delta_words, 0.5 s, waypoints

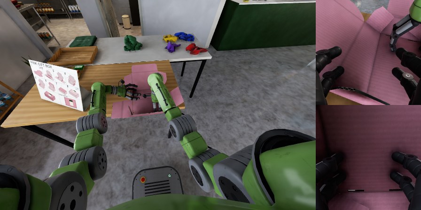R -11 655 481, 0 100 1, -15 -1 99, 75, tips 18 -46 146, 18 45 146, -18 45 147, -18 -47 146. L -161 595 566, 86 42 30, 36 -7 -93, 85, tips 19 50 147, 18 -50 147, -18 -50 147, -18 50 146. Base. Camera 1472, 0 80 60, 100 0 0

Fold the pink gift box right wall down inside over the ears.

R down 18 near 3 tipaway 0 open 6t500500500i500506500m500503500r500505502 L right 2 up 11 near 26 tipnear 1 cw 1 tipright 5 open 33t500517500i500484500m500481500r500516500
